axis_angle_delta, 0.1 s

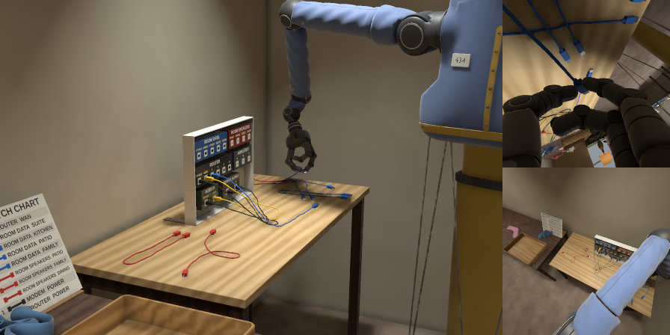R -18 -803 956, 31 55 -77, -40 81 43, 0, tips 0 -24 168, 15 2 172, -15 -25 119. Base. Camera 1989 820 1573, -70 -68 -23, -69 72 0

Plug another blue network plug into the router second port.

position: 4.5 0.4 1.1; rotation: 0.00 -0.09 -1.00 15.7; thumb: 0.0 1.5 -0.6; index: 0.0 -2.5 -1.7; middle: 0.0 0.0 0.0
base: 0.0 0.0 0.0
